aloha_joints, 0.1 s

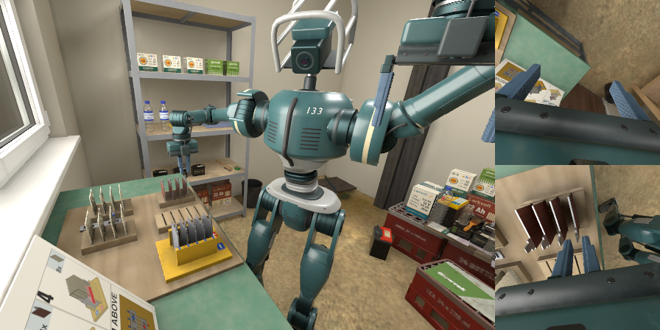R joints 116 114 -116 138 -97 97 139, 227 -403 994, -3 1 -100, -92 39 3, 15. L joints -12 134 37 96 136 -101 30, 372 309 1306, 0 0 -100, 0 100 0, 110. Torso joints 453. Base. Camera 755 288 1350, -76 -54 -36, -59 80 5
[-0.205, 2.344, 0.641, 1.674, 2.372, -1.755, 0.523, 1.00, 2.018, 1.987, -2.022, 2.412, -1.693, 1.696, 2.433, 0.14, 0.453, 0.000, 0.000, 0.000]

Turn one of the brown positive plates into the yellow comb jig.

[-0.206, 2.345, 0.642, 1.674, 2.373, -1.755, 0.523, 1.00, 2.000, 1.981, -2.052, 2.408, -1.721, 1.658, 2.436, 0.14, 0.453, 0.000, 0.000, 0.000]
